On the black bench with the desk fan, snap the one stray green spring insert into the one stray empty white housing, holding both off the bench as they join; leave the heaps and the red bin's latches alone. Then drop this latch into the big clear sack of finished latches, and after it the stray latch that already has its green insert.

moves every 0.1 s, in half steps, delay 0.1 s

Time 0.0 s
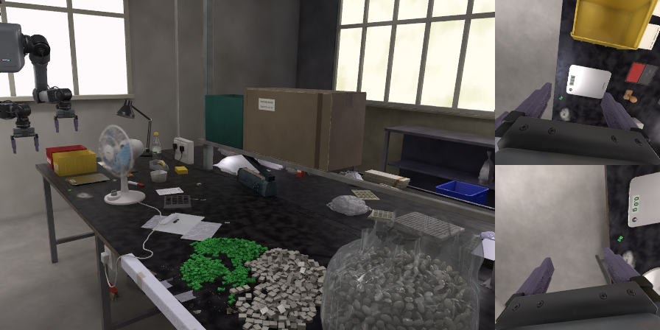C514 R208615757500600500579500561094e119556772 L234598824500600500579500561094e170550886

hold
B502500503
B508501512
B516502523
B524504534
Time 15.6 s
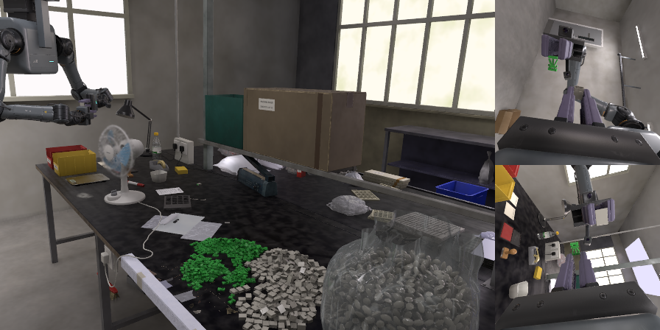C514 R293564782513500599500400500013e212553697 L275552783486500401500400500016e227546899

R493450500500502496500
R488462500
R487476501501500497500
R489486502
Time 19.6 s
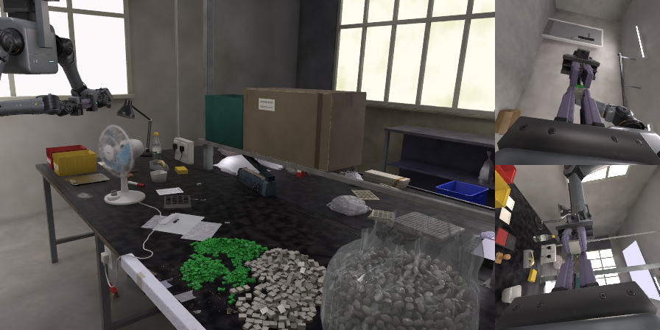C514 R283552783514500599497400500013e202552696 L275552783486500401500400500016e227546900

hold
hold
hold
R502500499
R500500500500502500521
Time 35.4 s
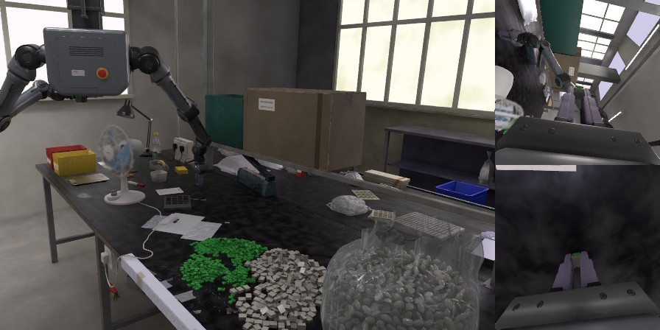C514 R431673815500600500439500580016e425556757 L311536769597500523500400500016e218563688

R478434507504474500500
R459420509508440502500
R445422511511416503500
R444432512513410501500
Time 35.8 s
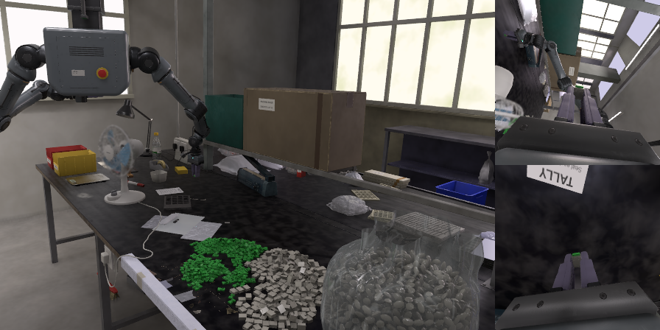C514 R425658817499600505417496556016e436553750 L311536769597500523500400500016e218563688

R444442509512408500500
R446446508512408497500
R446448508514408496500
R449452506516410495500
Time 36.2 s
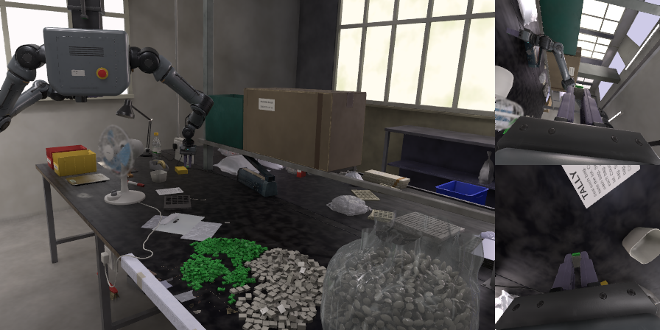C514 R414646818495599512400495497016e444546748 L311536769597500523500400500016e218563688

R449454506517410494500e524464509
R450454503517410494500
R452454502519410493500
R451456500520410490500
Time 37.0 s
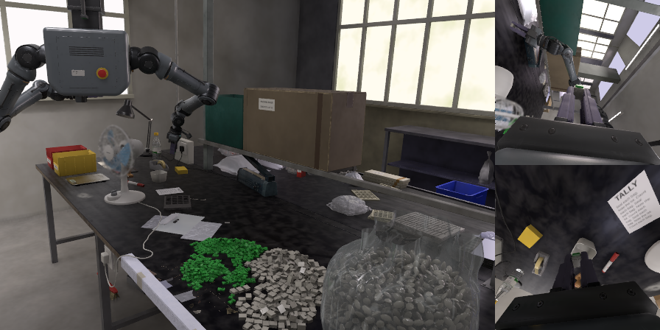C514 R392625819481595525486522403016e452533751 L311536769597500523500400500016e218563688

R453454496528412488500
R455454495529412486500
R455452493531414485500
R455450493534416486500
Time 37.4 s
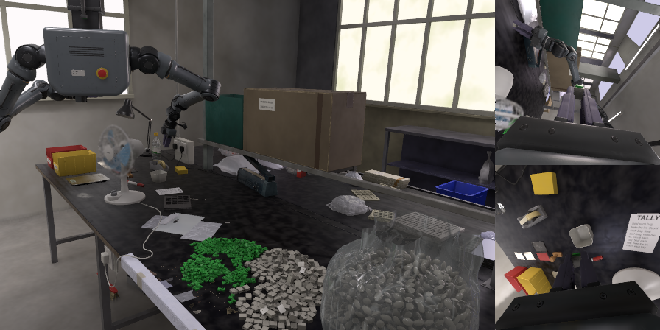C514 R380613818472591529558541430016e454528752 L311536769597500523500400500016e218563688

R454448491534416486500
R453446489535416485500
R451444490539418483500
R453442489541418482500
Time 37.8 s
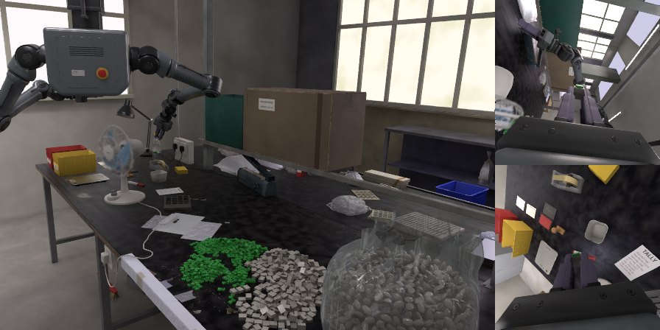C514 R370601816462587532590543492016e456523752 L311536769597500523500400500016e218563688

R452438487542420481500
R447432486543420478500
R445430487539428476500
R446428489533438477500
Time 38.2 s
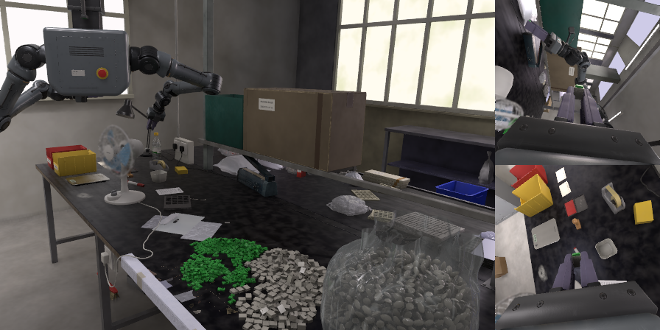C514 R358587813455583534580520557016e456520755 L311536769597500523500400500016e218563688

R454440491524454482500
R466458495514474489500
R479476497507488496500
R492490498502496499500
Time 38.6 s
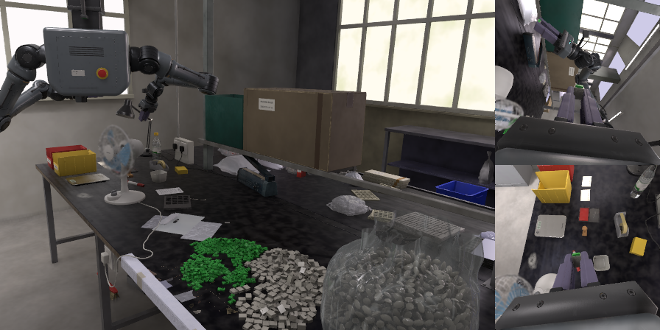C514 R350576812455583534561501579016e451521762 L311536769597500523500400500016e218563688

hold
hold
B500500499
B494496490
B484490475
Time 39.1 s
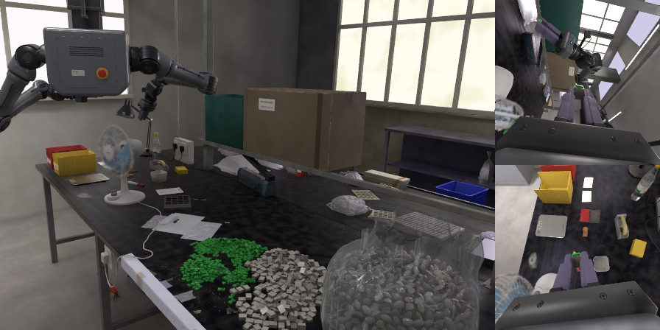C514 R349574811455583534560500580016e450521763 L311536769597500523500400500016e218563688

B473483459
B464478446
B460476439
B459476437
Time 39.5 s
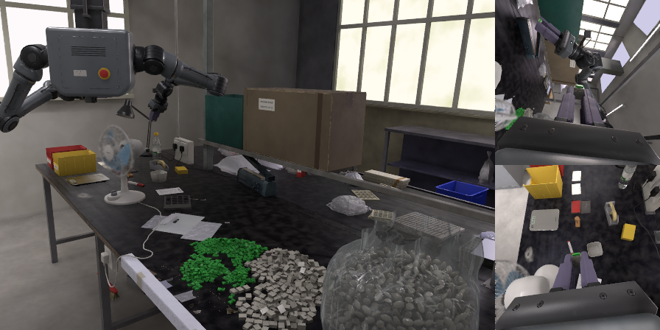C514 R372574799459583539569500573016e466521740 L329536762599500511500400500016e227563692

B462477442
B469481452
B479487467
B490494484
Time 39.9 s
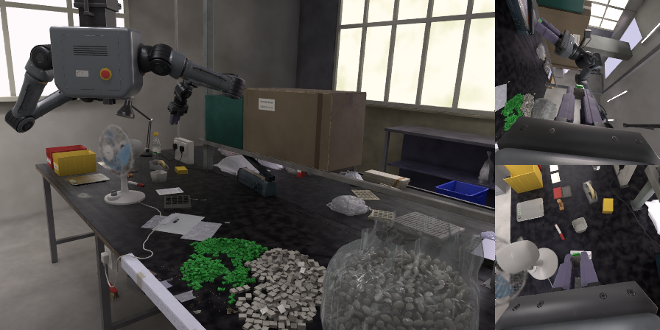C514 R404575775467583546581500559016e486521700 L356536745600500493500400500016e242563696

B495496490
B492489481
B484479464
B476470450
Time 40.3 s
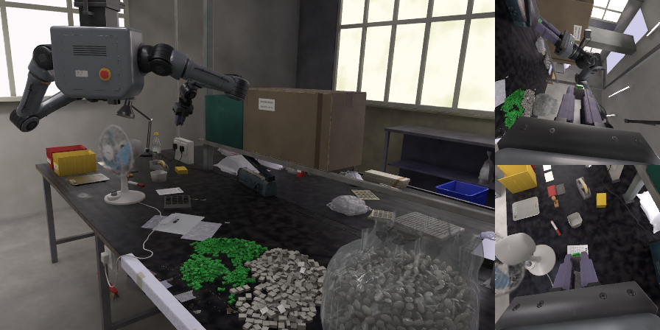C514 R412574768469582547584500555016e491521688 L362536741599500488500400499016e247563697

B471465440
B469464437
B471466440
B475470448
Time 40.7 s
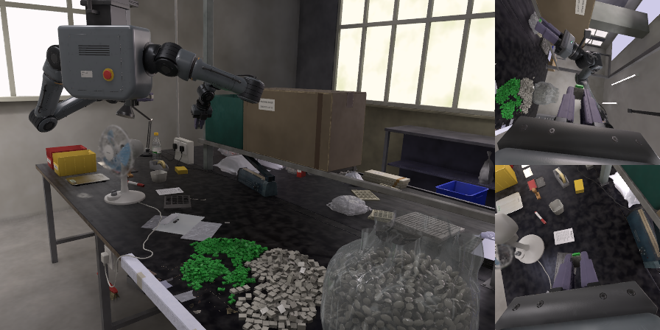C514 R443574741478583552592500539016e506521649 L389536724596500471500400500016e268563701

B481477460
B489487477
B496494490
B497491487
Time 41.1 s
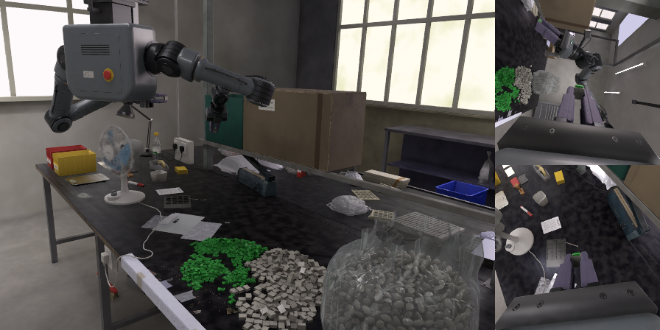C514 R461574719485583554596500528016e513521619 L406536709591500459500400500016e283563701

B494480471
B488467454
B484459442
B482455437
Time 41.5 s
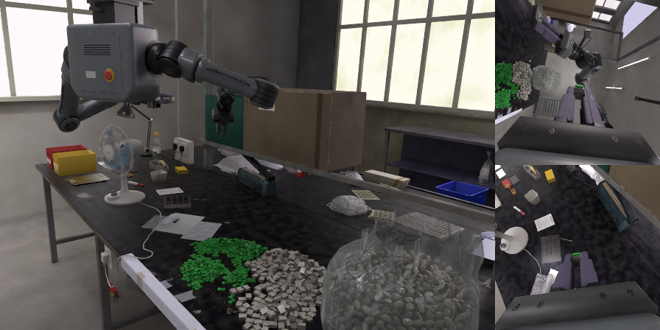C514 R474574706490583555598500519016e517521602 L418536700587500451500400500016e295563702

B483456438
B485461444
B488469455
B492480471
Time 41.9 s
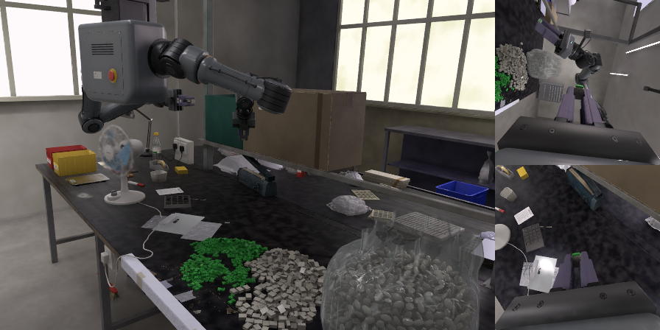C514 R500574669500583556600500500016e522521559 L444536674577500436500400500016e323563700

B497491488
B500493490
B500484477
B499470459
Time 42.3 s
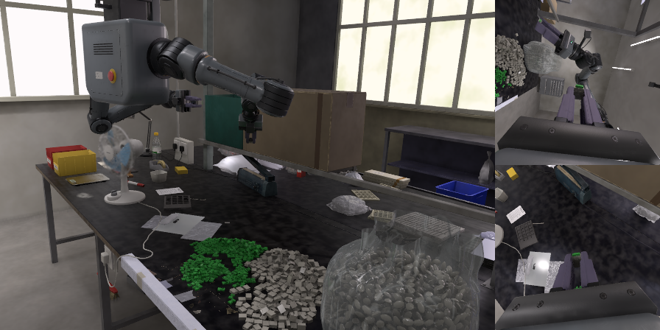C514 R506575657503582557600500494016e522521545 L451536665572500431500400500016e332563698

B499459446
B498454438
B497453437
B498457441
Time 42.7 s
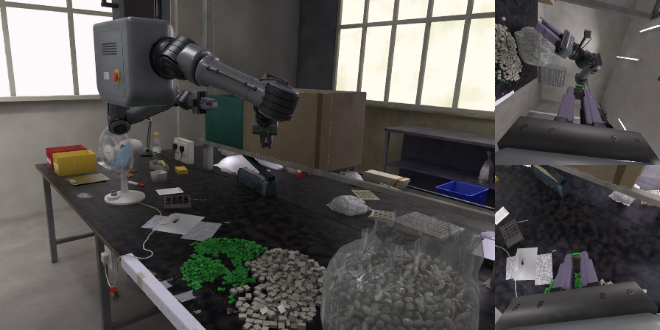C514 R522574632511583555598500481016e522521515 L468536647563500422500400500016e358563695

B499464451
B499474465
B499487483
B501494491
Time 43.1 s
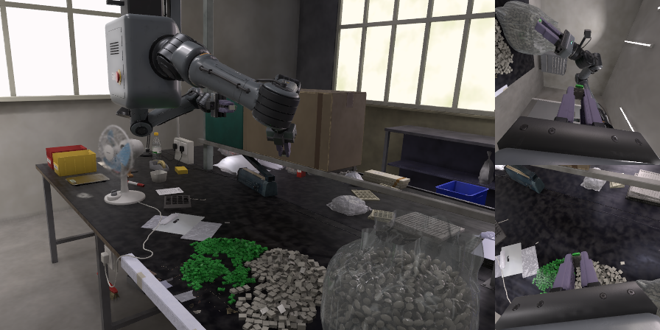C514 R537574594521583553593500464016e517521484 L487536619548500412500400500016e383563687

B504489483
B508477466
B511466450
B512458441
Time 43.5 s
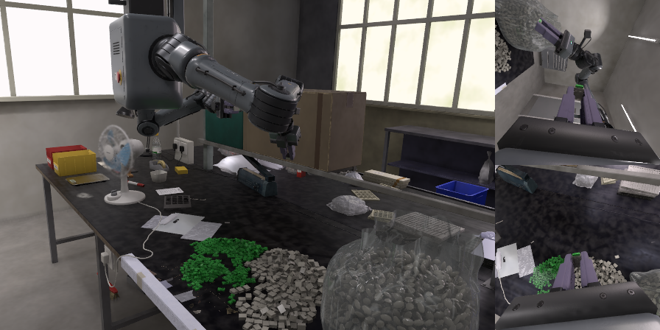C514 R541575583524583551591500458016e516521473 L492536611542500409500400500016e394563685

B513455437
B513457439
B511463446
B508472459
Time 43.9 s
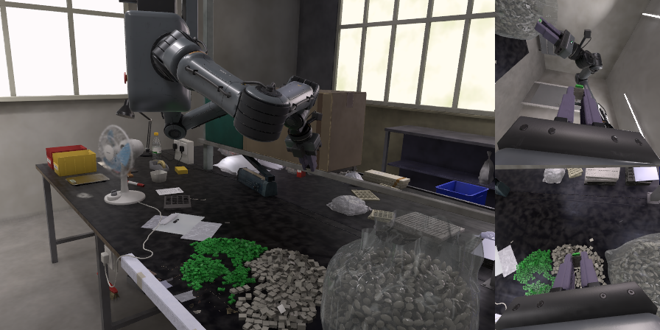C514 R552574548532583546582500443016e507521441 L508536584527500404500400500016e428563672

B505483475
B503493489
B506493488
B512484473
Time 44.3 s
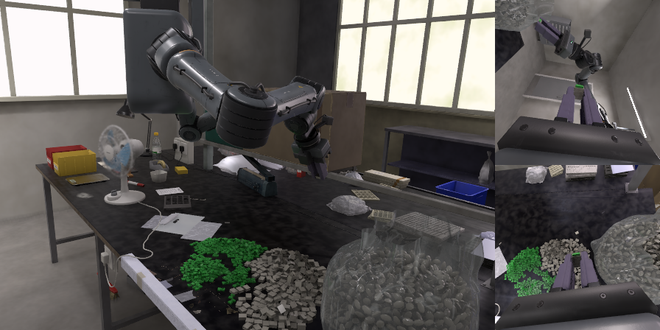C514 R556574524537583543576500435016e500521427 L516536565516500401500400500016e442563664

B520473456
B525465444
B527461438
B527461438
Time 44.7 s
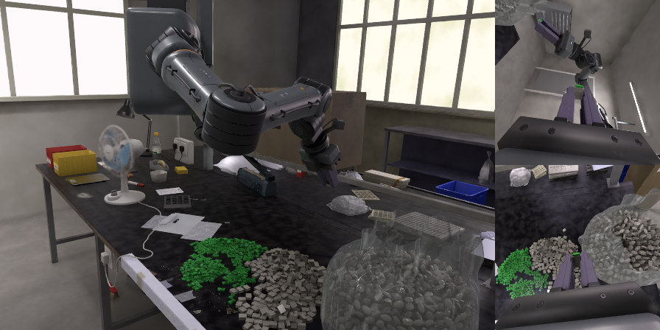C514 R561574501542583538567500426016e494521411 L527536546504500400500400500016e465563653

B525465444
B520473455
B512483471
B504493489
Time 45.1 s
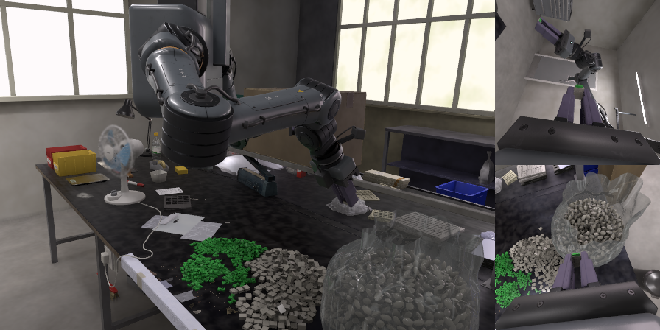C514 R563574466548582530553500415016e481521389 L537536516486500401500400500016e495563633

hold
hold
hold
hold
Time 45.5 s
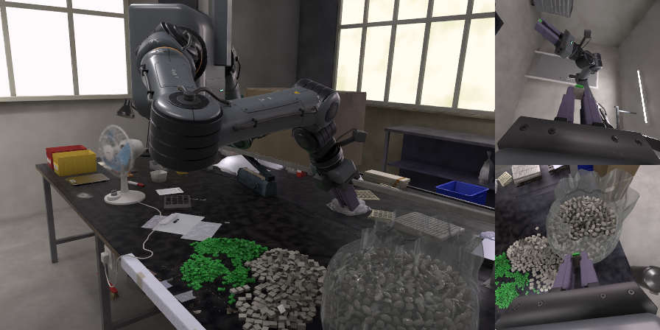C514 R562575463548583529552500414016e479521387 L537536514485500401500400500016e497563630

hold
hold
L527518486510496494500
L555538471521492485500
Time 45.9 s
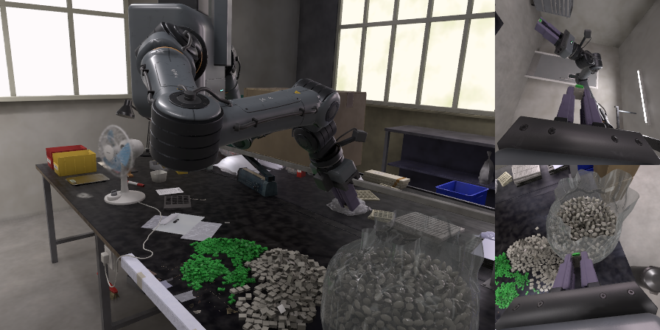C514 R562575463548583529552500414016e479521387 L538536513485501401499400499016e497563630

L577556461536488471500
L590570458549486458500
L597574459557488448500
L597570459560492441500
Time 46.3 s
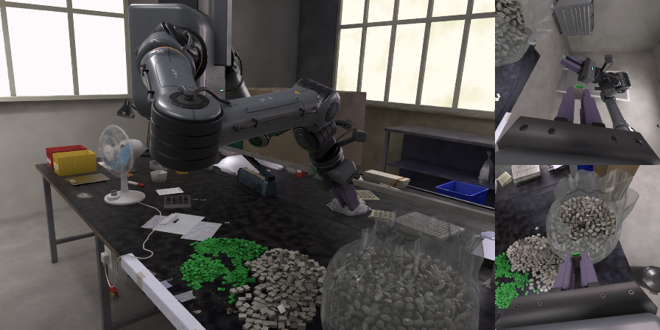C514 R562575463548583529552500414016e480521387 L556550504498533405475408469016e514559624

L597564456562496440500e602456422
L601558454563500442500e598450404
L605550449566502447500
L605544449566500452500
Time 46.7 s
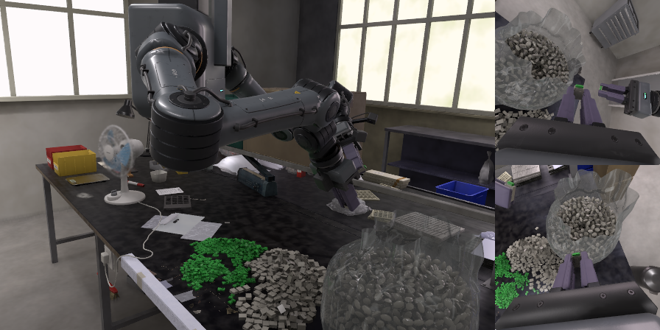C514 R562575463548583529552500414016e480521387 L578564494522568430443450434016e537550608

L594538453557500462500
L578532459544500472500
L556524470530500484500
L535516481516498492500
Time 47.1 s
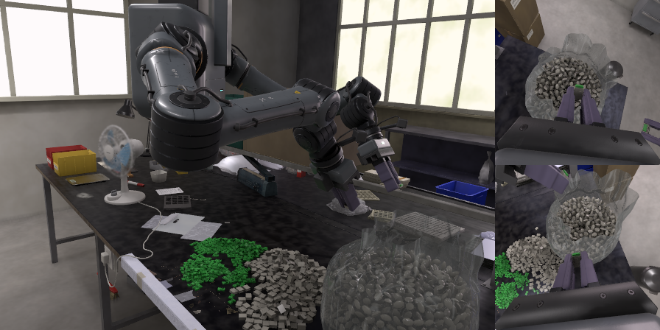C514 R562574463548583529552500414016e480521387 L597572484541582460435495424016e551535584

L517510489
L505504497502500499500
hold
hold
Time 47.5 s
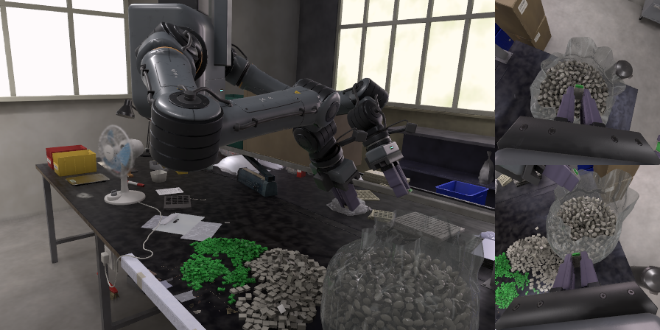C514 R562574463548583529552500414016e480521387 L601573482543583464436500423016e552531578

L507522489502500499500
L517546478504500500500
L521562466500502500500
L525572461496504500500
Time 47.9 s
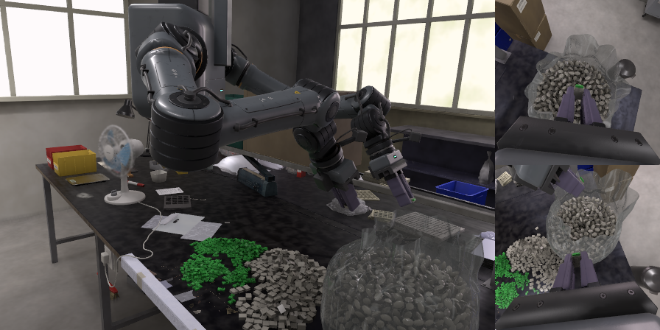C514 R562575463548583529552500414016e480521387 L603580479543583466435502424016e552531575

L523574465
L519566469497502499500
L512550481
L506532491
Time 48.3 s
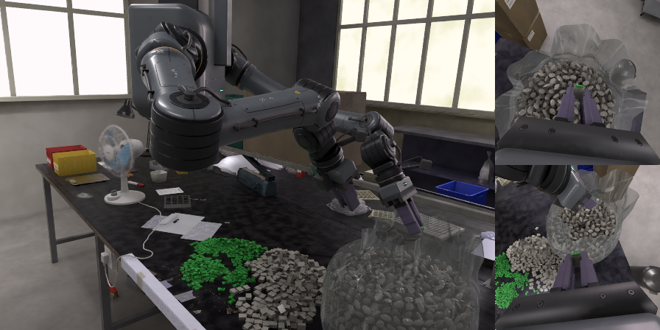C514 R562574463548583529552500414016e480521387 L608595471542583463434500425016e550533568

L502516496
L499506498500500500522
hold
hold
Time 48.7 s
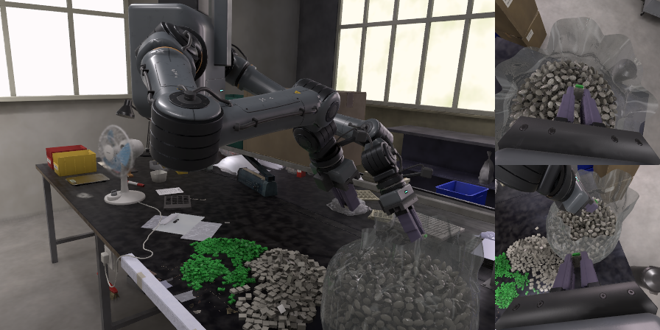C514 R562574463548583529552500414016e480521387 L609598471542583463434500425016e549534567

hold
hold
hold
hold
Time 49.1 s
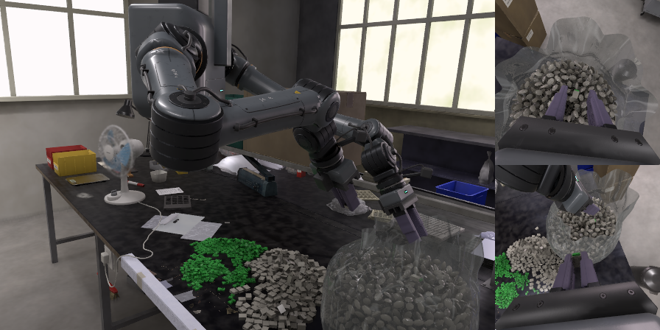C514 R562574463548583529552500414016e480521387 L608598471542583463434500425038e549534567

hold
hold
hold
hold
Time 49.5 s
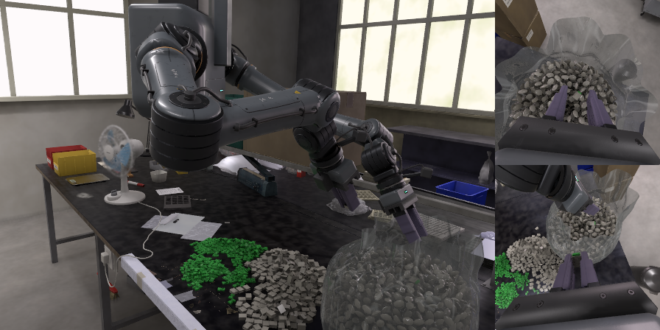C514 R562574463548583529552500414016e479521387 L608598471542583463434500425038e549534567

hold
R525508506 L493470516497500499500
R553518514500502500500 L486442535496500498500e509506556
R579520521503512501500 L476434567495502496500e506514586
R594520519504524502500 L463436592493502497500e499516612
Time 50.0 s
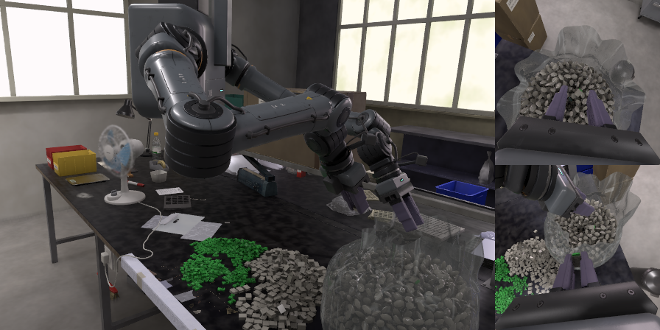C514 R568576464548583529551500414016e484524390 L607592474543582462434500425038e550534573

R600526520504542502500 L457446609496502498500
R600532517503558501500 L454458616496502498500
R594542515499554498500 L453470617500500500500
R587550512496540498500 L452474620504498502500
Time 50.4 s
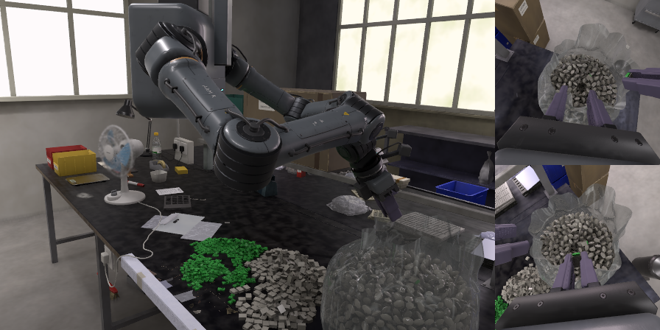C514 R592583468555583513519504402016e501532403 L596579500545579458433498426038e548537599

R574554508494522499500 L453478621505498504500
R556554507494508499500 L453482621506500506500e476462605
R535544504 L456482610506500506500e481440602
R517532501 L465482595505498504500e480438588
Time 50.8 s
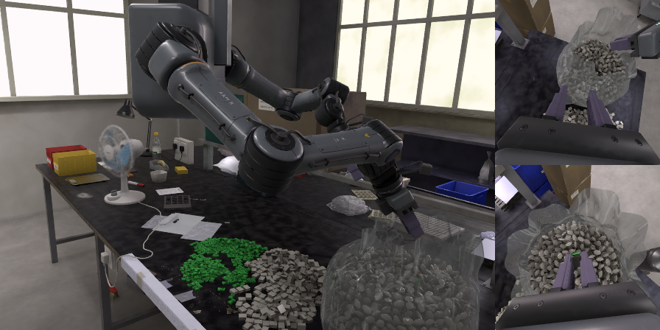C514 R607595471556583502504500400016e512537416 L586574526543581461434499425038e543533622

R506516499 L473486566
R501506497 L482490542
L493494519
R500500500500502500522 L499498506
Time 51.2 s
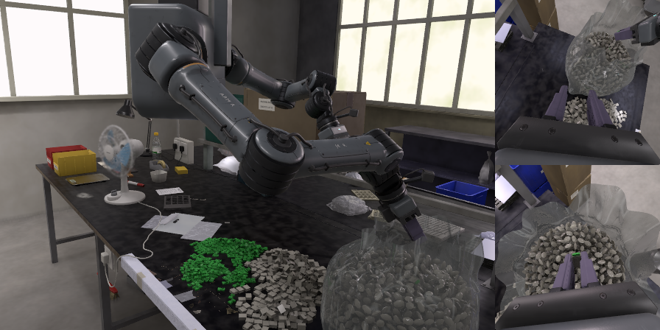C514 R608599470556583502505500400016e512538417 L581571540543582463434500425038e538524637

hold
hold
hold
hold
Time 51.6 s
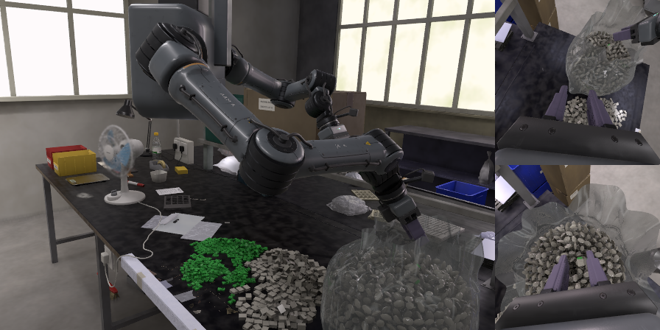C514 R608598471556583502504500400038e512538417 L581571540542583463434500425038e537524637

hold
hold
hold
hold
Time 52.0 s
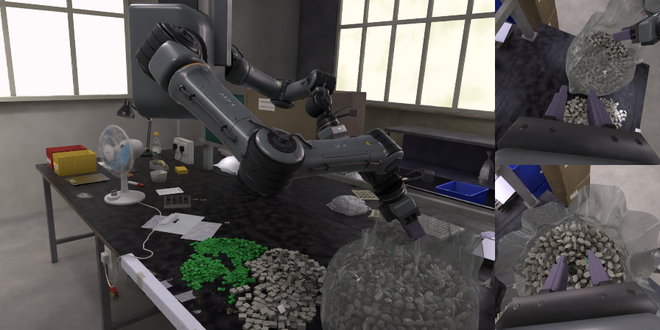C514 R608598471556583502504500400038e512538417 L581571540542583463434500425038e538524637

hold
hold
hold
R498494501
